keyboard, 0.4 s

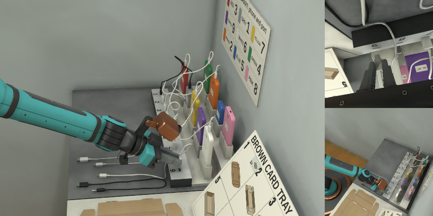R 72 897 1058, 86 49 12, -14 0 99, 15. Base. Camera 976, 2 56 83, 100 -3 0

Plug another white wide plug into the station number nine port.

> f7 x15
